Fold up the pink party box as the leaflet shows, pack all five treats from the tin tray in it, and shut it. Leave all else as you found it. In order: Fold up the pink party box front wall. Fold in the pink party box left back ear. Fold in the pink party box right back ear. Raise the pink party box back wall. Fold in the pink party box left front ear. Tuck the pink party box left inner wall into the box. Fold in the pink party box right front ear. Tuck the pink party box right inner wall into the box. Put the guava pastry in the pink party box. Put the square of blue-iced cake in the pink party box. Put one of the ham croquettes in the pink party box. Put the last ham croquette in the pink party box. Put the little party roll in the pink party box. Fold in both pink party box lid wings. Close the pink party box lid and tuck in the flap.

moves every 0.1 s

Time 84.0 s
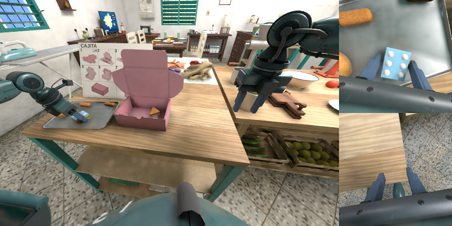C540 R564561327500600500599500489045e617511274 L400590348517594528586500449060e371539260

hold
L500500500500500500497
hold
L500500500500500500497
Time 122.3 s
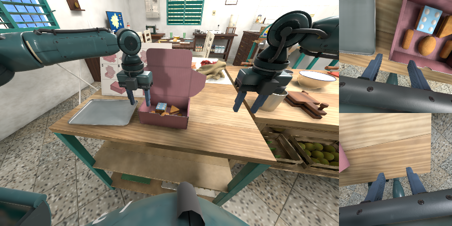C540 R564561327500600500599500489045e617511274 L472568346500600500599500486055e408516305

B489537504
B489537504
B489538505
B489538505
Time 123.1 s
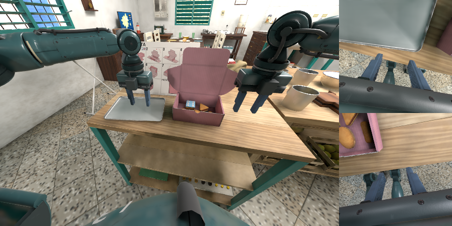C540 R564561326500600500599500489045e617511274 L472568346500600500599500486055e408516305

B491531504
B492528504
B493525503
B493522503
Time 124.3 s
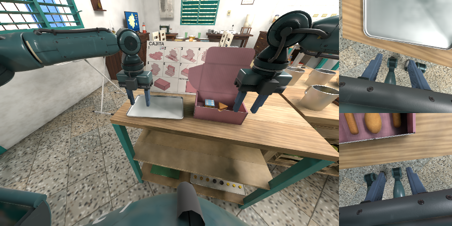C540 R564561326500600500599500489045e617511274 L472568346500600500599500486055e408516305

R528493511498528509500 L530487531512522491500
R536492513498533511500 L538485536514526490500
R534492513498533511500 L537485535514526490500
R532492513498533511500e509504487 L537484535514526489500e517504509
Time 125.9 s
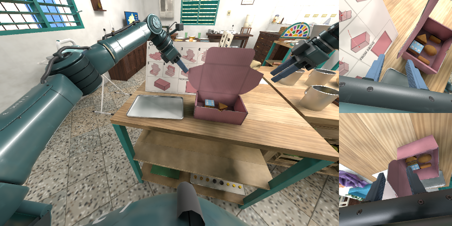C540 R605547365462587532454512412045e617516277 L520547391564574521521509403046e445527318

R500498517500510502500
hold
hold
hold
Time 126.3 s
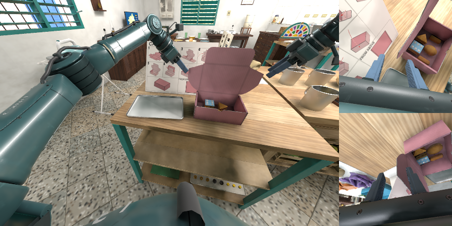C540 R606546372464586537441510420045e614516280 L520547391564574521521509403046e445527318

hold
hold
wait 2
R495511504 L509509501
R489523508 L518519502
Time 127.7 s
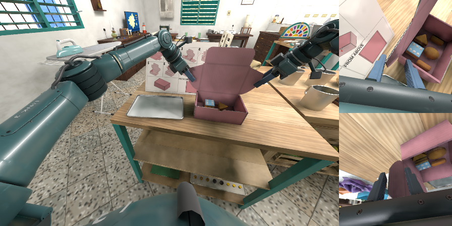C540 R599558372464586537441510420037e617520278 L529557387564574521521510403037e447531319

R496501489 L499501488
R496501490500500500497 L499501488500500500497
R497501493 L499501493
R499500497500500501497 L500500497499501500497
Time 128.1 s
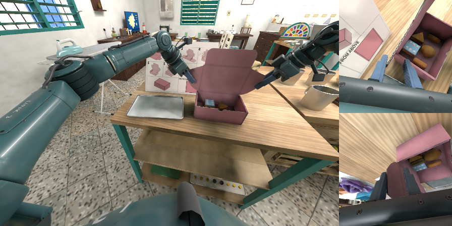C540 R597558369464586537441510420034e620520274 L528557384564574522521510403034e441531319

hold
R500500500500500500497 L500500500500500500497
L500500500
R499500500500500500497 L500500500500500500497
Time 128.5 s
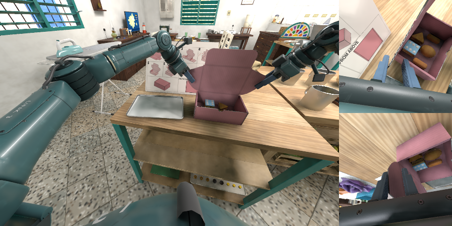C540 R597558369464586537441510420025e620520274 L528557383564574521521510403025e442531319

hold
R500500500500500500497 L500500500500500500497
hold
R500500500500500500497 L500500500500500500497
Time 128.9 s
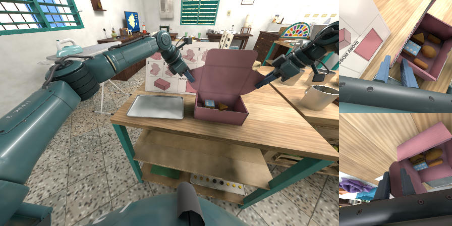C540 R597558369464586537441510420019e620520274 L528557383564574521521510403020e442531319

hold
R500500500500500500497 L500500500500500500497
hold
R500500500500500500497 L500500500500500500497
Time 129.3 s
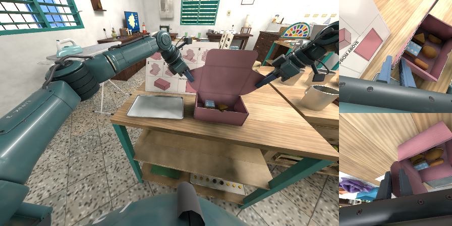C540 R597558369464586537441510420016e620520274 L528557383564574521521510403016e442531319

hold
R500500500500500500497 L500500500500500500497
hold
R500500500500500500497 L500500500500500500497
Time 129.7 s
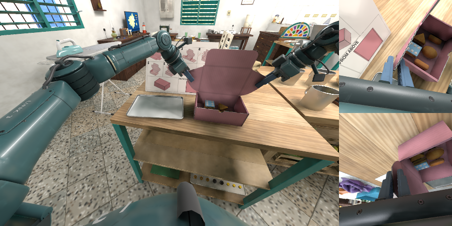C540 R597558369464586537441510420007e620520274 L528557383564574521521510403008e442531319

hold
R500500500500500500497 L500500500500500500497
hold
hold
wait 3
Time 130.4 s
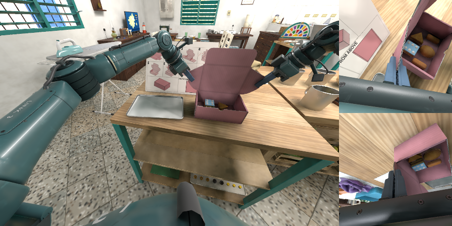C540 R597558369464586537441510419001e620520274 L529557383565574521520510403002e442531319

R499500497499513501500e504492490 L500500497499487499500
R495500494499525502500 L502500493498475498500
R493499492500529502500 L503498490498471497500
R492500494499529502500 L505499490498470498500e497475495
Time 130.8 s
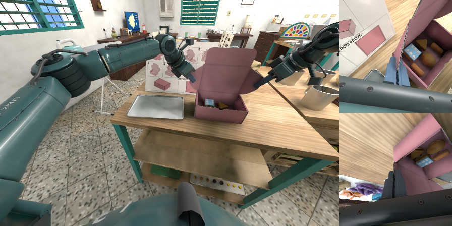C540 R595558367473585545421507439001e623516269 L530557381558572537547507412002e437527318

R491500496499530502500 L507499491498470498500e507472494
R490500496499530502500 L508499491498471498500e517475495
R489500496500529502500e494488500 L509500492498471498500e524480495
R488501497500529502500e493491505 L510500492499471497500e529483495
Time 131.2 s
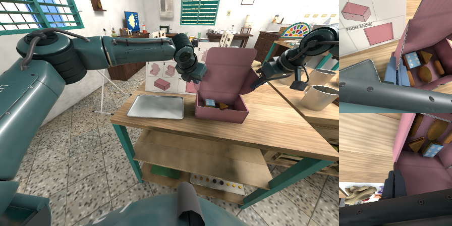C540 R590558365491585552402503479001e622510266 L534557377539572557581503441002e443516315

R488501498502529502500e490490508 L511501492501471497500e533487494
R487502498504529501500e490493510 L511501493503472496500e536490494
R488505497509526501500e494497507 L510504491507475495500
R489509495515521500500e500504503 L508508490513479493500
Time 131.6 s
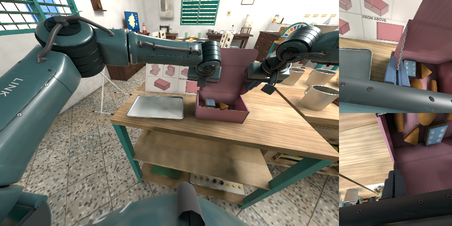C540 R585560363512581558402500521001e618508269 L538559374515567573598501479002e458512313

R493513492522513498500e509514497 L504512488521487492500
R496516491526505495500 L501515488526495492500
R498518491528501493508 L499518489528499493500
R498518492526500493500 L499518491526501494500
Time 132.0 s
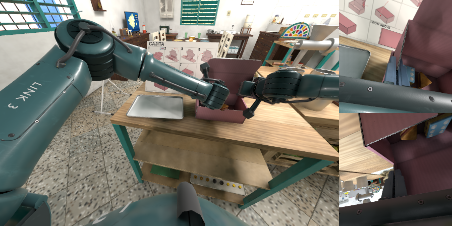C540 R583566359523554581405494531002e624516267 L538565369511536593599495491002e464514313

R498511496516500496500 L500511494517501496500
R499502500506500499500 L501504497
R499498501
hold
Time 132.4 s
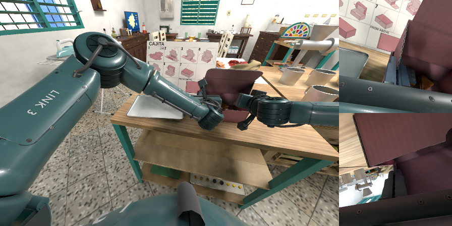C540 R582569358525541588405492530002e625521268 L538568367512521597599493489002e467518313

hold
hold
R500499501500500499514
hold
hold
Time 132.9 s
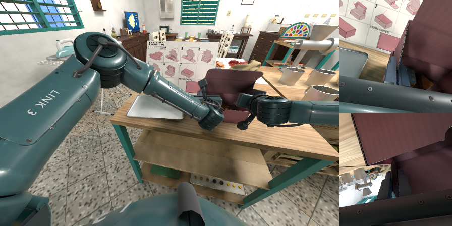C540 R582569358525540588405492530016e625521268 L538568367512521597599493489002e467518313

R500500500
R497495489499499500500
R493485470498498499500e511502480
R498479466493492495500e516502466
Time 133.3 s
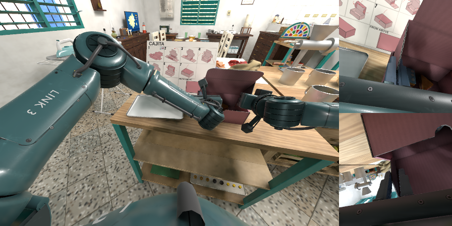C540 R580565350523542588404495527016e627521264 L538568367512521597599493489002e467518313

R508481477486483489500
R514483488483477486500
R515485491482475486500
R515483493482475486538
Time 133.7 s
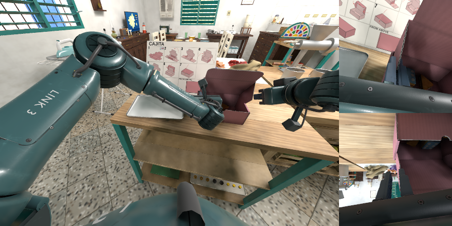C540 R586557345504560580402517492016e634522247 L538568367512521597599493489002e467518313

R513481496481474485500
R510479501481474485500e495487506
R507474508481474485500e489479520
R504471512481474485500
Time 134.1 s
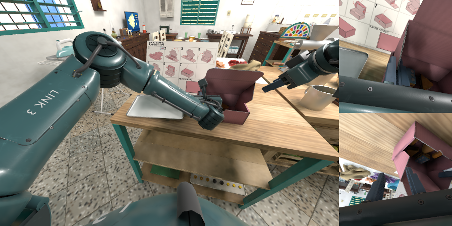C540 R591546347493580559418529450049e632516248 L538568367512521597599493489002e467518313

R502470515481473485500
R501471516481473485500
R499473516481474485500
R489481519483476486500
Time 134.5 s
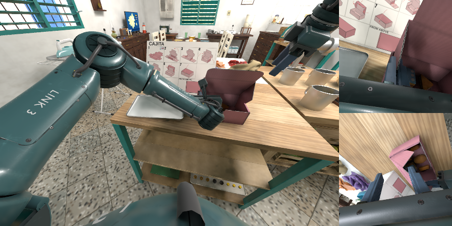C540 R590534354494595532452525416054e618503265 L538568367512521597599493489002e467518313

R471495524487480489500
R457507527489484491500
R452513527490486491500
R460512522493489493500
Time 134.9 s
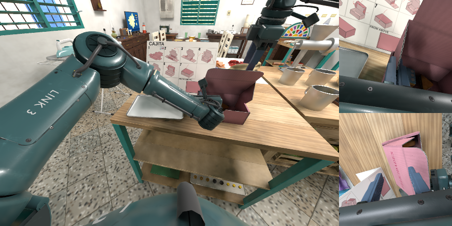C540 R572537364502599515477515404054e596500285 L538568367512521597599493489002e467518313

R479506511497495497500
hold
hold
hold
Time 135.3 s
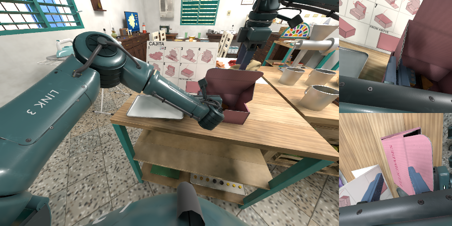C540 R569538366503599513479514403054e590501289 L538568367512521597599493489002e467518313

hold
R501505491
R502511482500499500500e521495484
R501516480
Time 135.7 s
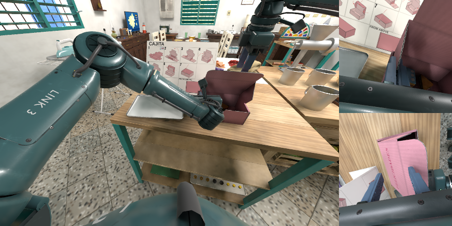C540 R569541361503599514480514403054e595500286 L538568367513521597599493488002e467518313

R499520484
R499525491
R500528497499500500494
R501529503495500501500
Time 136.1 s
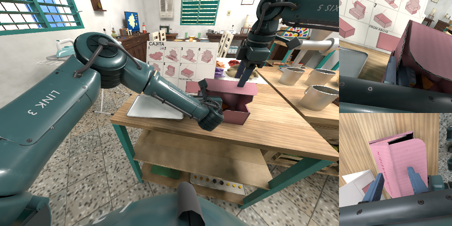C540 R569550358502599513480513403048e601502284 L538569367513521597599493488002e467518313

R502527507492500501490
R503524509498500500500
R502511506506499498500 L499499501499500499510
R502504503506500498500
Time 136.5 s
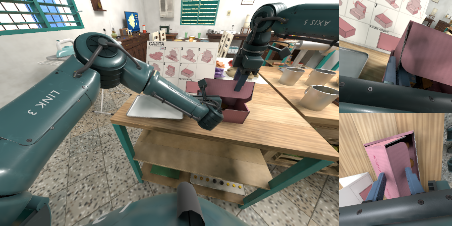C540 R569556360502599513481513403042e600506286 L538568368513521597599493489007e467518314

hold
L502499499
L502498496500500500500
L500496485e502493497
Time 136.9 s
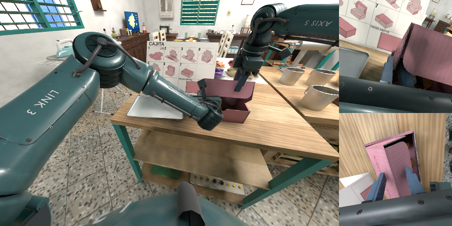C540 R570556360503599513480513403042e601505286 L538568367512521597599493489011e466518313

L498493472e501487495
L496491466
L492492467
L482494476
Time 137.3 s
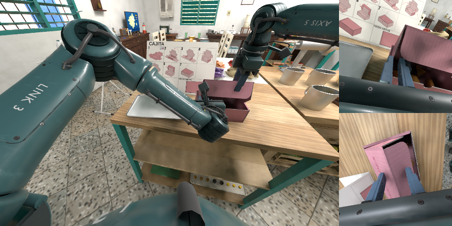C540 R569556360503599513481513403042e601505286 L535565353513521597599493489012e466513312

L474496486e482489500
R500502501 L481499495
hold
hold
hold
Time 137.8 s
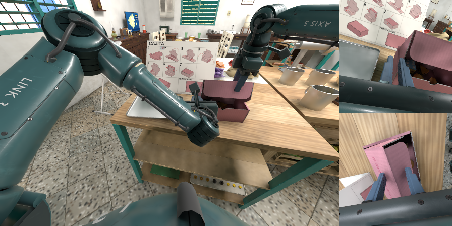C540 R569556360503599513480514403042e601505286 L528564351513521597599493489012e461510312

L500501500
hold
hold
R500500500
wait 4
R500501501
R500502501 L500500501
hold
hold
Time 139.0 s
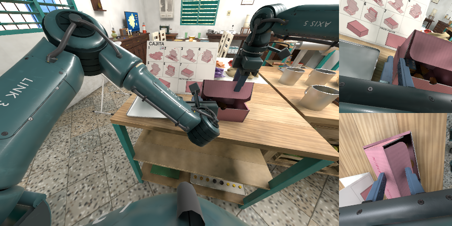C540 R569556360503599513480514403042e601505286 L529564351513521597599493489012e461510312

hold
hold
R500508497508496498500 L482489503499500500540
R500515492516494497500 L466478505496500500540e458479496
R500517490519496497500 L470479504485500502540e454476492
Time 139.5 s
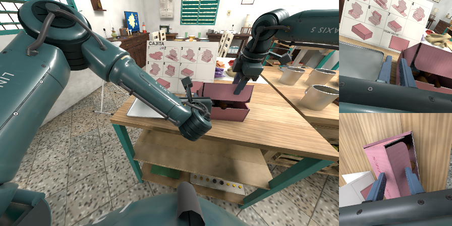C540 R569560359504597525485525404042e607505281 L521559352513523596599492489022e452506311

R500518491519498497500 L484486501474500504538
R500519493519499497500 L492487498469500505500
R499518494517500497500 L495487497471500505500
R498510497510500499500 L498491497482500502500
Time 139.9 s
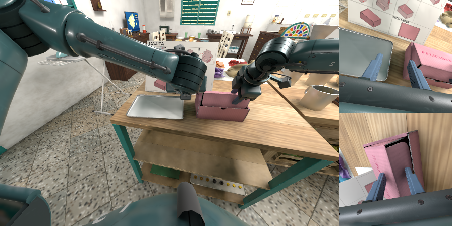C540 R569568355507586551488552415042e615507273 L516553351510560579600495492058e438500308

R499504498501500500500 L499498499493500501500
R500502494486500502500 L499501500
R499504489473500504500 L500501500500500500500
R497508488467500505500
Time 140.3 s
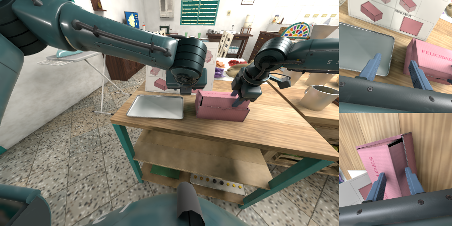C540 R569569353505593536487536408041e613507276 L516552351510565575600495492060e437500307

R497514488468500505500
R497518492477500504500
R499518496487500502500
R500511498494500501500
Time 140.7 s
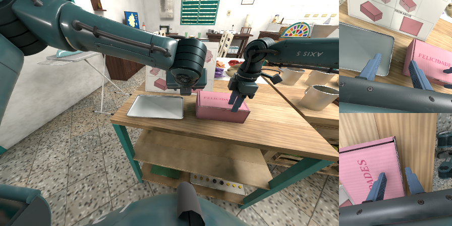C540 R568575349500600501486501401041e607512285 L516552351510565575600494492060e437500307

R500504499
L500500500
hold
hold
R503481494500500500518e501489493
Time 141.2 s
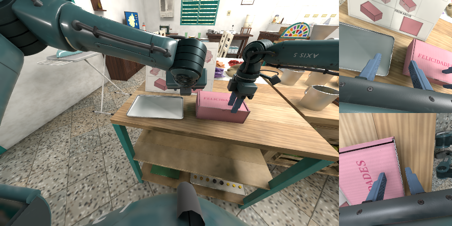C540 R568576349500600500486500401042e606512285 L516552351510565575600494492060e437500307

R508460487
R515454476
R521463467
R524468462
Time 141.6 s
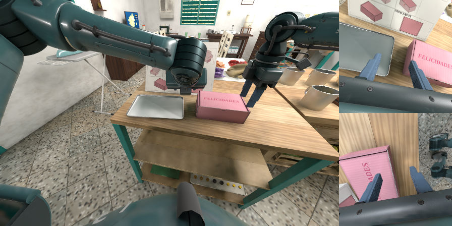C540 R574559339500600500487500401060e613506275 L516552351510565575600494492060e437500307

R523472463
R514483477
R505495492
hold
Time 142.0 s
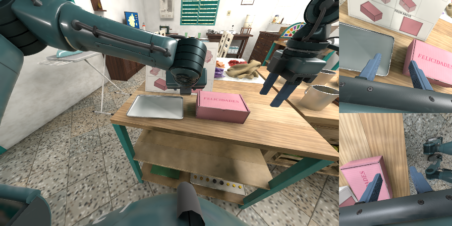C540 R580551329499600500487500401060e619505265 L516552351510565575600494492060e437500307

hold
hold
hold
hold
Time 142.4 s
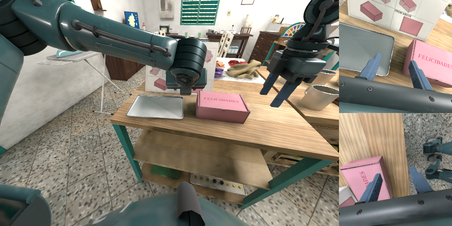C540 R580551329500600500487500401060e619505266 L516552351510565575600494492060e437500307

hold
hold
hold
hold
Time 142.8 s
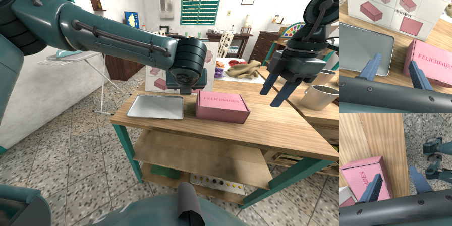C540 R580552329500600500487500401060e619505266 L516552351510565575600494492060e437500307

done
